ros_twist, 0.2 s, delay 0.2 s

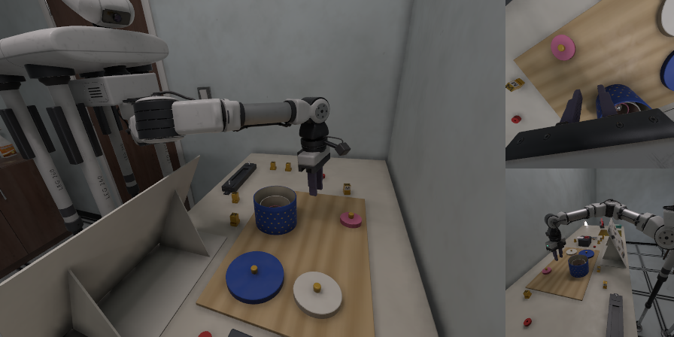R 805 15 126, 6 -1 -100, -27 -96 0, 30. Base. Camera 874 -580 461, -37 84 -40, 93 37 -9

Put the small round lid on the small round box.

twist: {linear: {x: 0.150, y: 0.041, z: -0.084}, angular: {x: -0.02, y: -0.11, z: 0.00}}
gripper: {position: 0.030}
cmd_vel: {linear: {x: 0.000, y: 0.000}, angular: {z: 0.00}}
